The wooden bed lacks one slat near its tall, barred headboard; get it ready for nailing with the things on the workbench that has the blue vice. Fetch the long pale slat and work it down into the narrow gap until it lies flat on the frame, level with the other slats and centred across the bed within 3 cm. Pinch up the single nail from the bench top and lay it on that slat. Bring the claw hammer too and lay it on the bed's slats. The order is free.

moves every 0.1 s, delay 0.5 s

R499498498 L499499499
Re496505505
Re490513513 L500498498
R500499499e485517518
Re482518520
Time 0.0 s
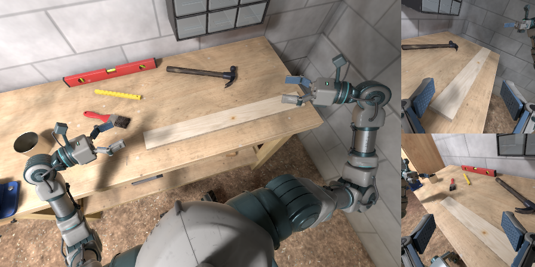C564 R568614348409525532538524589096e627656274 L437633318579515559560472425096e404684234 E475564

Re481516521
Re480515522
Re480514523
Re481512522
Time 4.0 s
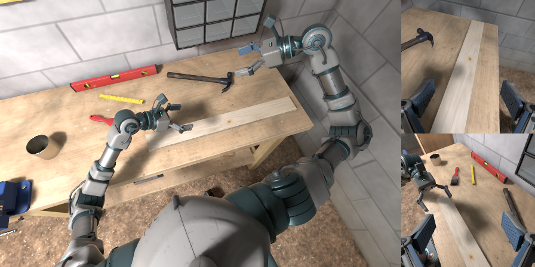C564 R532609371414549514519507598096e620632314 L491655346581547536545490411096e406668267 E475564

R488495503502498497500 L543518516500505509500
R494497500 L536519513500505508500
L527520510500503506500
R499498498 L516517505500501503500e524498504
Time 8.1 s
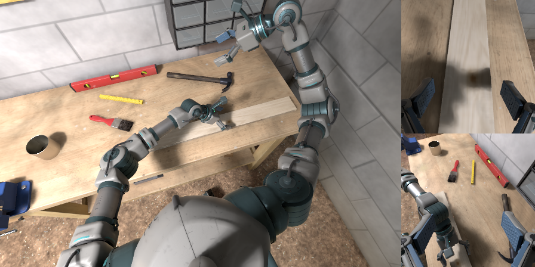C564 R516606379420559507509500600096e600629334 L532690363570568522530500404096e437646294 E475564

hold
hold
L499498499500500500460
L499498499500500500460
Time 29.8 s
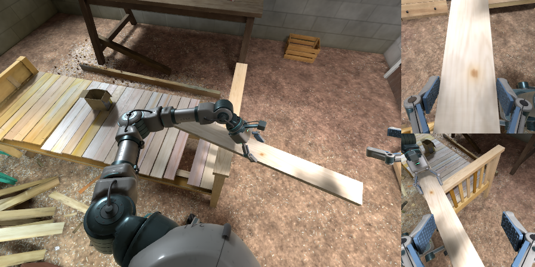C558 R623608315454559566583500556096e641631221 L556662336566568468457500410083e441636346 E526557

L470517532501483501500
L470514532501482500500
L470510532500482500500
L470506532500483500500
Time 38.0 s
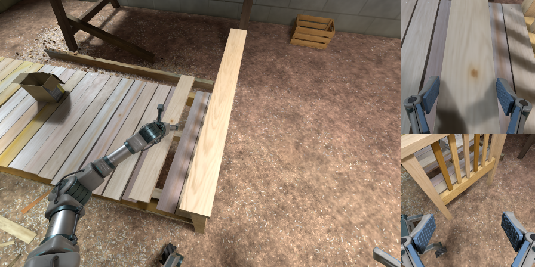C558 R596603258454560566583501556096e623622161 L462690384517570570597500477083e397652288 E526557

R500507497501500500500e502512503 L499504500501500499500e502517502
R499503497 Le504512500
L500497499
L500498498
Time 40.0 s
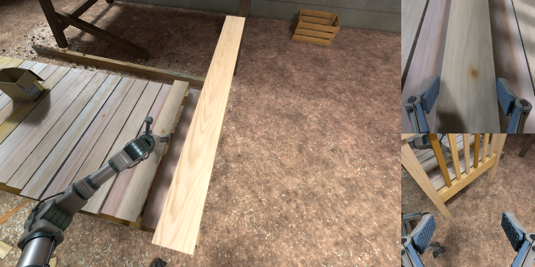C558 R587593240455559566583500556096e617613143 L454688367518568572597500476083e389652270 E526557

L500502499
L499500498
L499500498
hold
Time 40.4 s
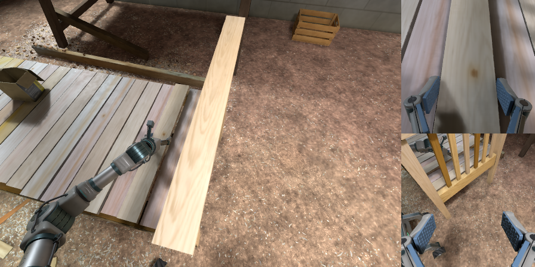C558 R587593240455559566583500556096e617613143 L454694367518568571597500476083e390654269 E526557

hold
L499499499
L500499499500499500510
L500499499500499500509
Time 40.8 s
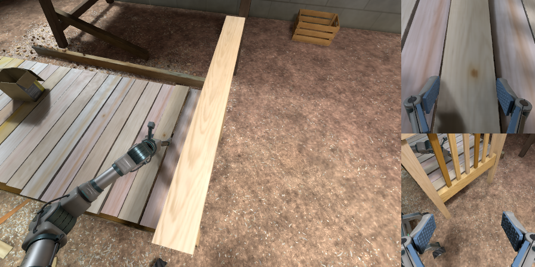C558 R587594240455559566583500556096e617613143 L454696367518567572597500475083e390655269 E526557

hold
hold
L499497500
L499495500
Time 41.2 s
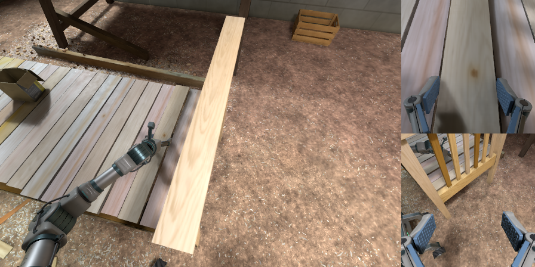C558 R587594240454559566583500556096e617613143 L454696367518568572597501475083e390655269 E526557

L499491500
L500485498500501499500
L500478497
L499469493501502500500
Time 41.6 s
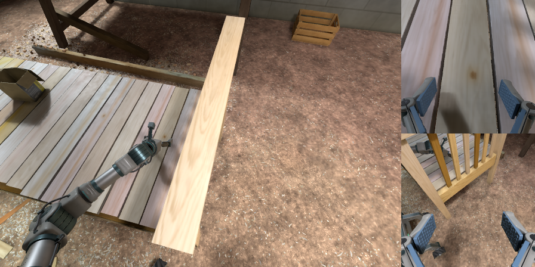C558 R587594240454559566583500556096e617613143 L454696367517568572597501476092e391655269 E526557

L499462489501504500500
L499457485502506499500
L500454482503507499500e479480501
L500452479503508499500
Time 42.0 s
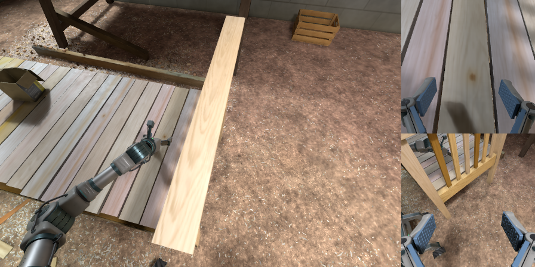C558 R587594240454559566583500556096e616613143 L454691367518567572597500475092e390654269 E526557

L500451478503509499500
L499450478503509498500
L499450478503509498500
L500451478503509499500
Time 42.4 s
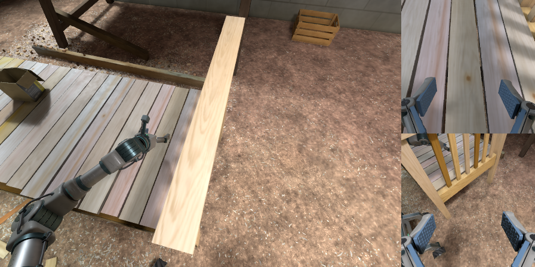C558 R587594240454559566583500556096e617613143 L454675362523565572595500469092e383648269 E526557

L500451478503508499500
L499456480502507499500
L499462483502507499500e490478498
L499472488502505499500e493484498
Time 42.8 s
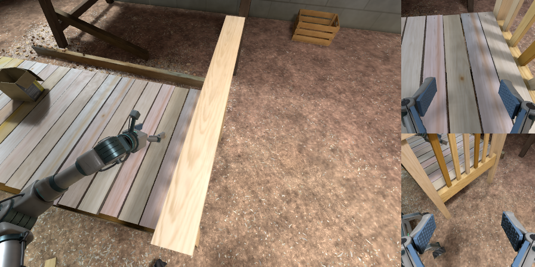C558 R587593239454559566583500556096e617613143 L454654352533561572591500458092e373637268 E526557

L499482492501503499500e497493499
L499491496e501499501
L500497498500501500500
hold
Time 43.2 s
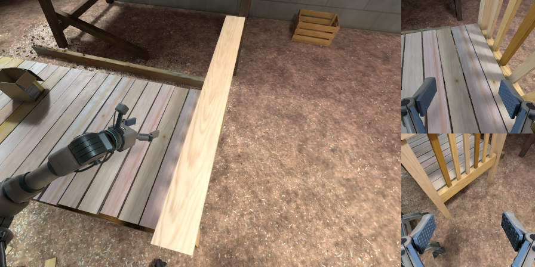C558 R587593240454559566583500556096e617613143 L454635344542558570586501448092e366626266 E526557

hold
hold
hold
L499499500
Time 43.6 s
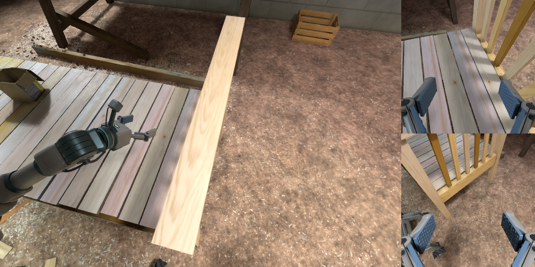C558 R587593240454559566583500556096e617613143 L454629342545557569583501445092e363620265 E526557

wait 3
R499497498 L499497499
R499494498e500496501 L499493499
R499490498501500499500e499492500 L499488499e505501501
R499485497e499489500 L499484499501500499500e506500501
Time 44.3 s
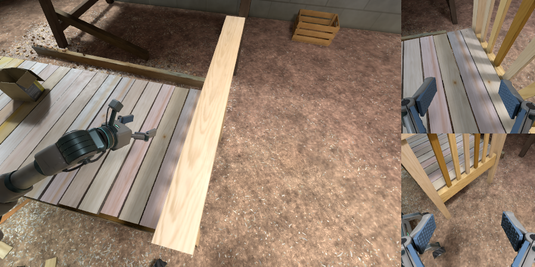C558 R587593240454559566583500556096e617613143 L454629342545557569583501444092e363620265 E526557

R499483497e499486501 L499483499e506496500
R500480499e499484502 L499480499e506492500
R499476498501500500500e498482504 L499474499e507489500
R499473498e498481505 L499473498e508487501
R500471499e499479508 L499471499e508485501
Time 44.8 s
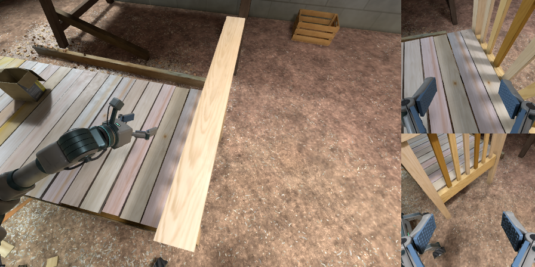C558 R588594241455559567583500556096e617614145 L455629344545557569583501444092e364622267 E526557

R500473499e498480507 L499473499501500500500e507485501
R499477498e498482505 L499476499e506486500
R499480499e498484503 L499480499e506486500
R500479499e498483504 L500479499e506486500
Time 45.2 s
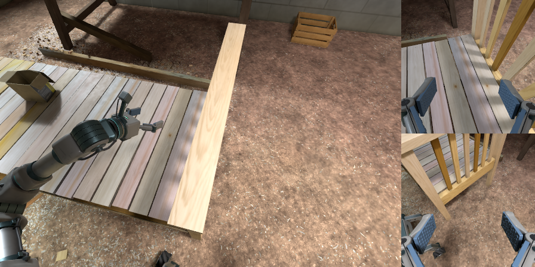C558 R592596250455559567583499556096e621617153 L459631352546556569583501444092e370628275 E526557

R500479499e497483504 L500479499e506485500
R499480499e497482502 L499480499e506484499
R499479499e497481502 L499479499e506483499
R500477499e497481503 L499477499e506483500
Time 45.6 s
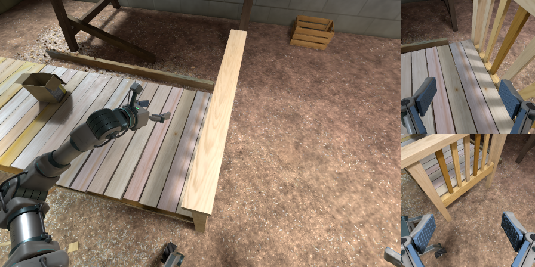C558 R597597260455559567583499556096e625620165 L464632363546555569583501444092e377634285 E526557

R500480499e497482502 L499479499e505483499
R500479499e497481503 L500479499e505483499
R499478499e497481503 L500479499e506482499
R499477499e497479503 L499477499e506481499
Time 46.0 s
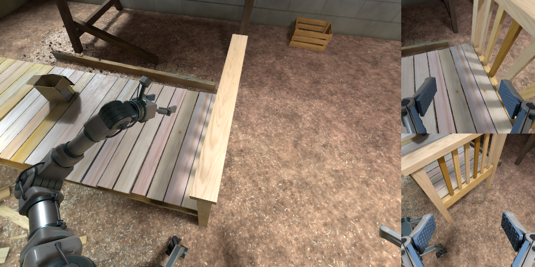C558 R601600269455559567583499556096e628623175 L468635372546555569583501444092e383637294 E526557

R499477499e497479503 L499476499e506480500
R500478499e497479503 L499478499e505481500
R500480500e497481503 L500480499e505482500
R500480500e497481503 L500480500499500500500e505482500
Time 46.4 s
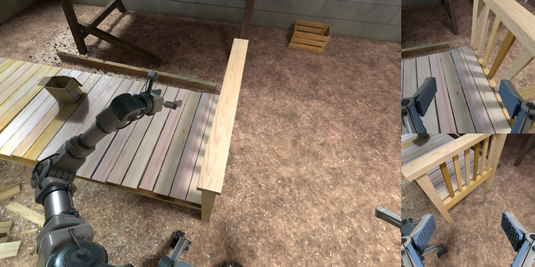C558 R606602278455559567583499556096e632625184 L473637381546555570583501444092e388640302 E526557

R499480499e497480502 L499480500e505482499
R499479499e497479502 L499479499e505481499
R500478499e498479503 L499478499e504481499
R500479499e498480503 L499479499e504482499
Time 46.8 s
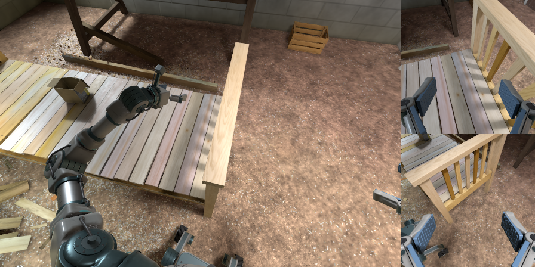C558 R610603287455559567583499556096e635626193 L477638390546555570583501444092e394641309 E526557

R500480500e498480503 L500480499e504482499
R499479500500500500500e498480503 L500480499e504481499
R499479499e498480503 L499480499e504481499
R499479499e498480502 L499479499e505481500
